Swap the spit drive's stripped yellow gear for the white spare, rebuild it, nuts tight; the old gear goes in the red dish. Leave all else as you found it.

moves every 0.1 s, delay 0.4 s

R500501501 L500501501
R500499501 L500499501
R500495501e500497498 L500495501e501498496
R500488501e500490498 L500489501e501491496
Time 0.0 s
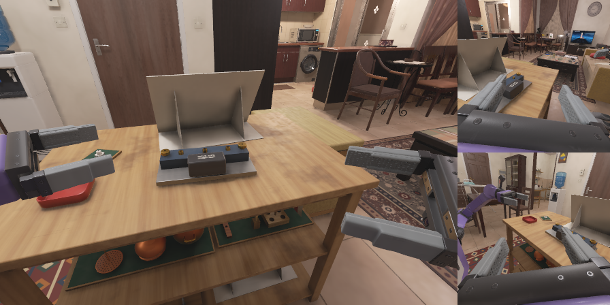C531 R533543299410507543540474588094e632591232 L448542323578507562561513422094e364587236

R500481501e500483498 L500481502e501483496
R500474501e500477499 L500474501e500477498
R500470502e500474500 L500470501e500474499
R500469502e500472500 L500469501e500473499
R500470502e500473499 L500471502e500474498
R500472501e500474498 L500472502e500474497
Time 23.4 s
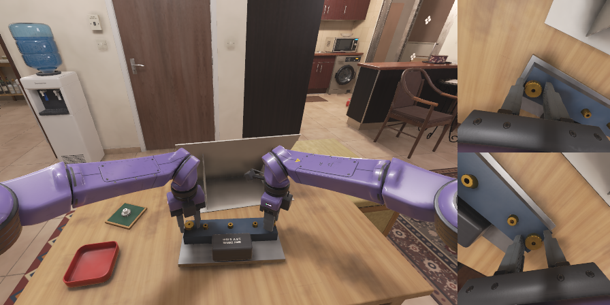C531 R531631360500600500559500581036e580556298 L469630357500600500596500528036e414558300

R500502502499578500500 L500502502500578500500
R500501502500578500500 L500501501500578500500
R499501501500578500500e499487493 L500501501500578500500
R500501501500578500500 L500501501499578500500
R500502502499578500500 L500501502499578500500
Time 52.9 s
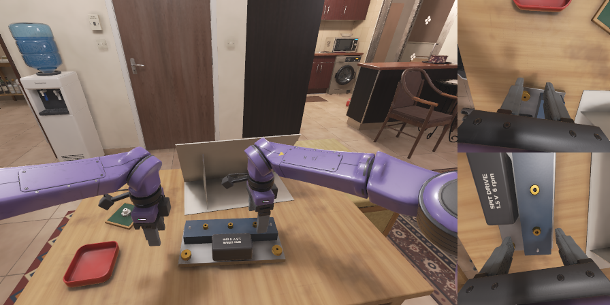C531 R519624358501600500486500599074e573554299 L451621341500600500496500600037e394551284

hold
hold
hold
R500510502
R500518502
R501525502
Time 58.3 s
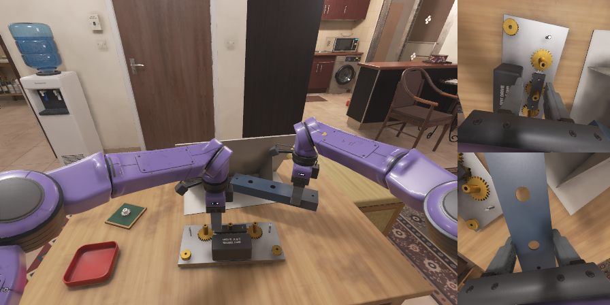C531 R553618376499600500535500594062e579559299 L492623355500600499495501600037e429556302

hold
hold
L501501502
hold
hold
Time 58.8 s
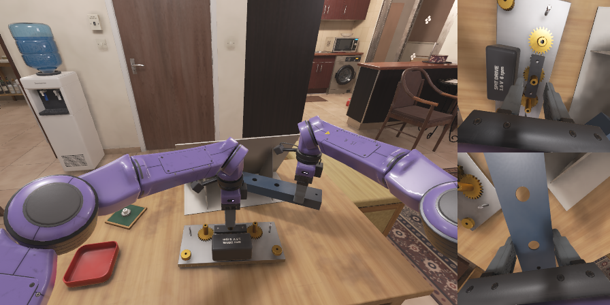C531 R556617378500600500537500593062e579560300 L499624358500600500495500600037e439559304

R500500503 L501508502
L501515502
L501523501
L501525502
L500524502
L500520502
L500515501
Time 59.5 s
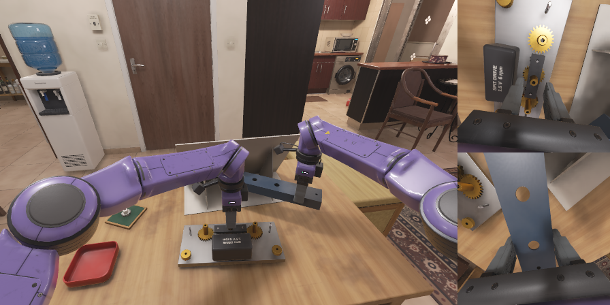C531 R556617378500600500537500593062e579560300 L500626358500600500495500600037e439560304

L500511501
hold
hold
hold
L501501502500500500463
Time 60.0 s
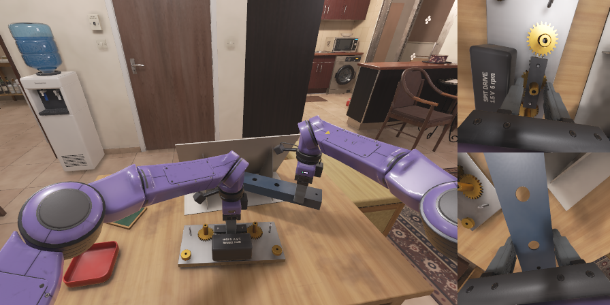C531 R556617378500600500537500593062e579560300 L500634358500600500495500600037e439563305

hold
hold
hold
hold
hold
L500495502
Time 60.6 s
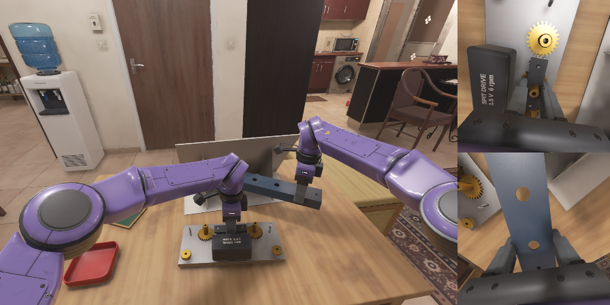C531 R556617378500600500537500593062e579560300 L500634358500600500495500600025e439564305

L500488502
L500482502
L500479501
L500479499
L501478495
L502482484
L502487472
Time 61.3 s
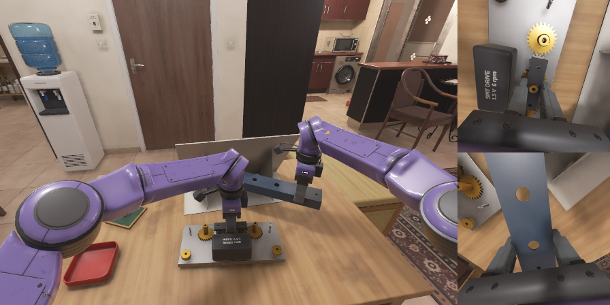C531 R556617378500600500537500593062e579560300 L500631358500600501496499600025e439563305

L502494464
L502500462
L502506469
L502510478
L501511488
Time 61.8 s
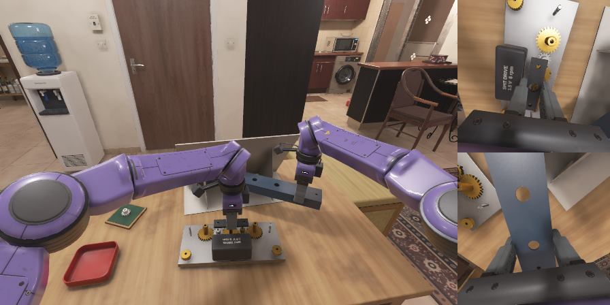C531 R556617378500600500537500593062e579560300 L500623353500600501495499600025e437557303

L501510495
L500507499
hold
hold
L500502502
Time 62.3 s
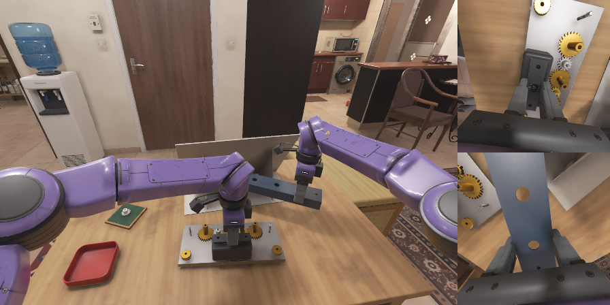C531 R556617378500600500537500593062e579560300 L501625342500600501496499600025e431554301

hold
hold
L501501501500500500511
hold
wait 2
L500497503
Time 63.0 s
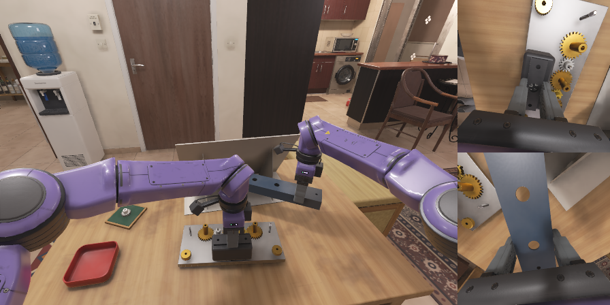C531 R556617378500600500537500593062e579560300 L501626342500600500495500600025e431555302

L501490504
L506486513500500500496
L513488526
L518493536500500500493
L520499540
L518501536
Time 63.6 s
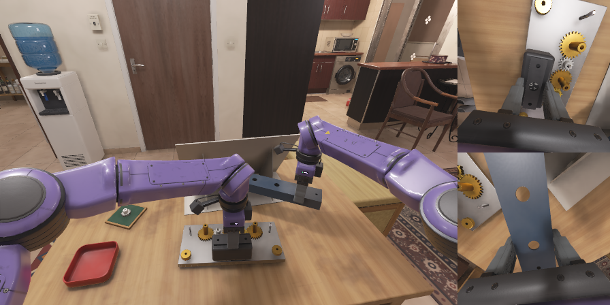C531 R556617378500600500537500593062e579560300 L501625342500600501495499600036e431555302

L514502528500500499500
L510502520
L506502514
L504502509
hold
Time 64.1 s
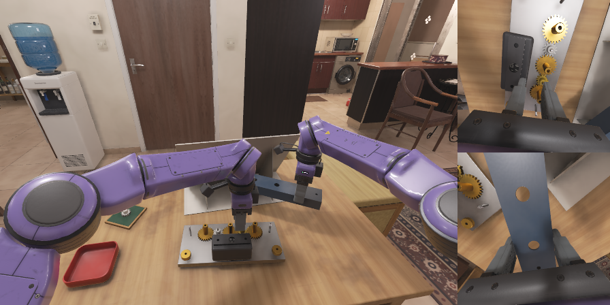C531 R556617378500600500537500593062e579560300 L506622353500600500495500600029e442558303

hold
hold
hold
L501509503
L501517503
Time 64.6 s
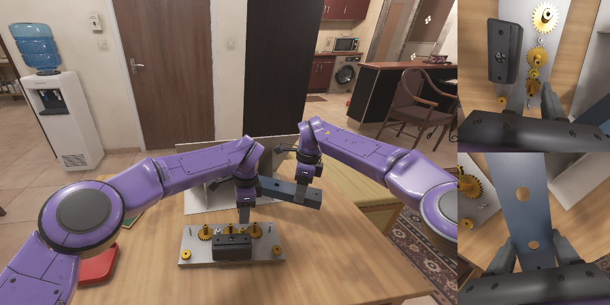C531 R556617378500600500537500593062e579560300 L509622358501600500495500600029e448561303

L501524503499500501500
L500527503
L500528502
L500527502
L501523502
L501519502
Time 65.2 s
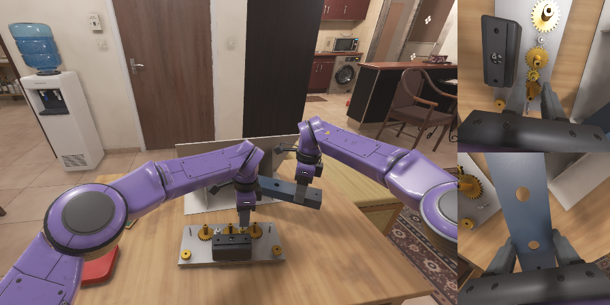C531 R556617378500600500537500593062e579560300 L509627359500600500495500600029e449563304

L501514502
L501511502
L500507502
hold
hold
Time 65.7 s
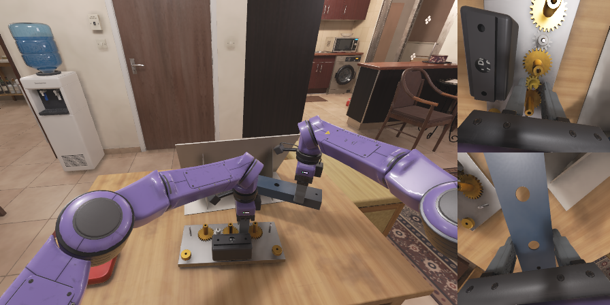C531 R556617378500600500537500593062e579560300 L509635359500600500495500600029e449568305

L501502502500500500471
hold
hold
hold
hold
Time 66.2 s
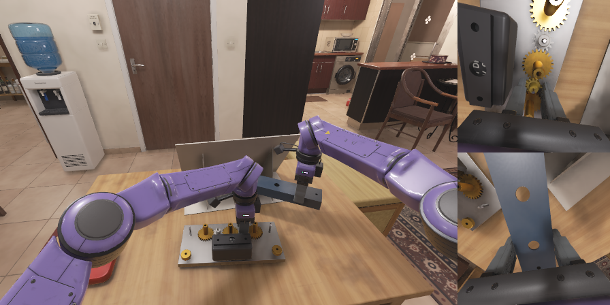C531 R556617378500600500537500593062e579560300 L509637359500600500495500600024e449569305

hold
L501493502
L501484502
L500475502
R500500503 L501470502
L501469503
L499468503501501500500
L493466504503507500500
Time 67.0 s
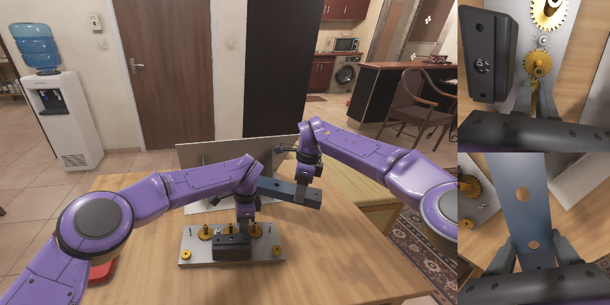C531 R556617378500600500537500593062e579560300 L509635359500600500495500600015e449568305

L484464505507515500500
L465471508511527501500e453462489
L446482510516537503500
L429495512517542505500
L420504511518542507500
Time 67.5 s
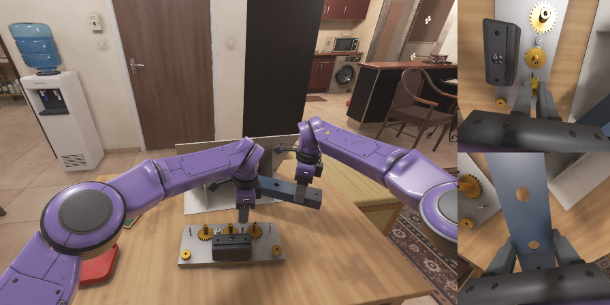C531 R556617378500600500537500593062e578560300 L508622359500600502499498600015e448562304

L417509509517541509500
L416512506518540511500
L416513501518539513500
L416513495518539515500
L417513487518538517500
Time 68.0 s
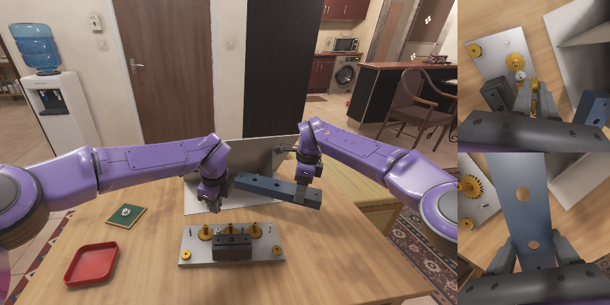C531 R556617378500600500537500593062e579560300 L485617363501597523546479587015e426552300

L419513480518538519500
L422513472518537521500
L427512467518535522500
L438511466515530520500
L450510469513524518500
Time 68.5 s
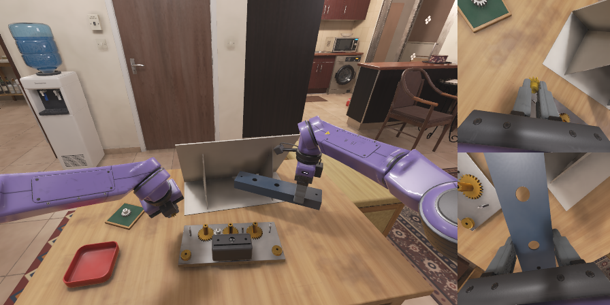C531 R556618378500600500537500593062e579560300 L452621362502589546586475545015e395552286

L459509473511520516500
L464509475511519516500
L464508475511518516500e488623425
L462509474511517516500e505620422
L461508476509514516500e517596428
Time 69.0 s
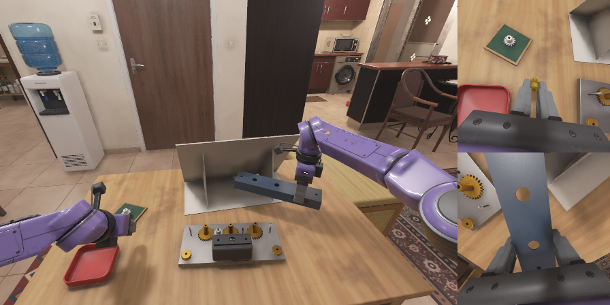C531 R556617378500600500537500593062e579560300 L426624350503577564600495501015e371564259

L462507479508510514500e522566436
L470506484505507511500
L479505490503504508500
L488504495502502505500
hold
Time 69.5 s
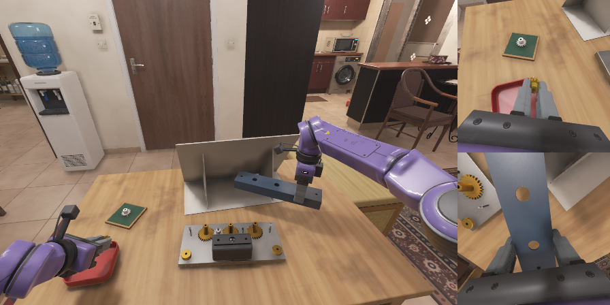C531 R556617378500600500537500593062e579560300 L413626340506567574596517477015e366601233

L498503500
hold
hold
hold
L500508506
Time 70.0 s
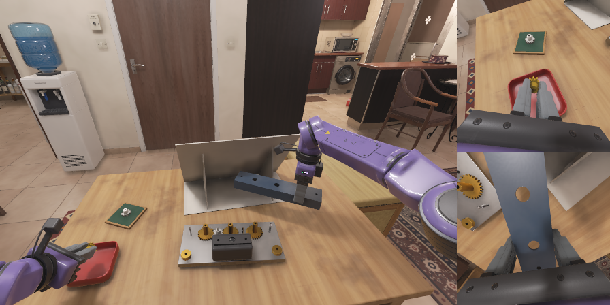C531 R556617378500600500537500593062e579560300 L406627336503564577593527474015e370611222

L500516509
L500523510
L500526508
L501525505
L501522503
L501517502
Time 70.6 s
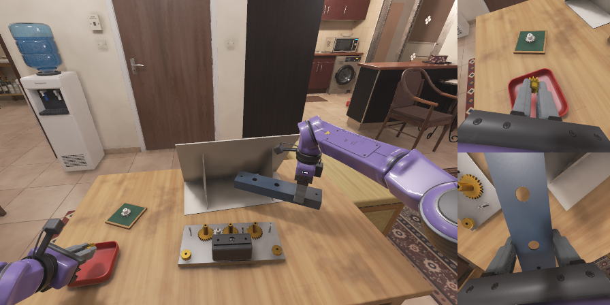C531 R556617378500600500537500593062e579560300 L406629337503564577593527474015e370611222

L501512502
L501508502
hold
hold
hold
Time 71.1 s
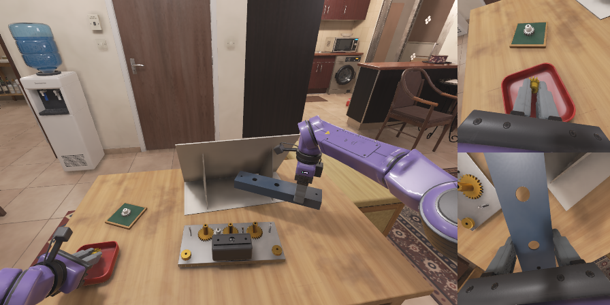C531 R556617378500600500537500593062e579560300 L405637338503564577593527474015e370611222

L501502502500500500510
hold
hold
hold
L501500501
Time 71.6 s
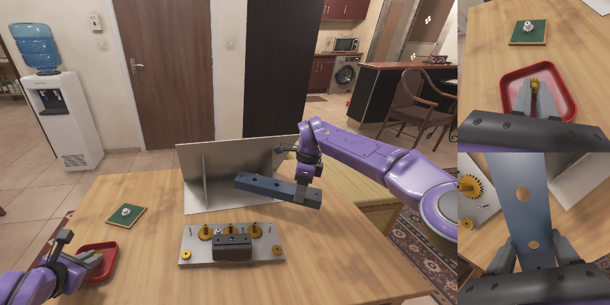C531 R556617378500600500537500593062e579560300 L405639338503564577593527474015e370612222

L501491501
L501480501
L500466502
L500456502499501500500
L500454504496503503500
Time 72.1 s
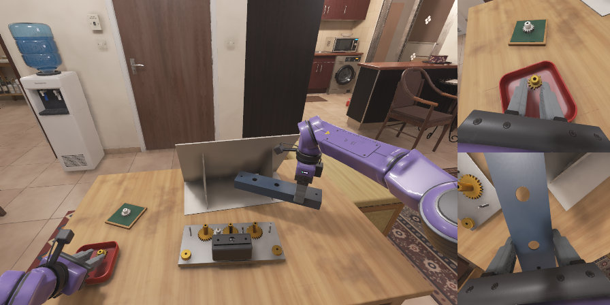C531 R556617378500600500537500593062e579560300 L406638338503564577593527474025e370612222

L501459508493506506503
L502472518486512512500
L503485528480518517500
L503497537475524520500
L503505543473527521503
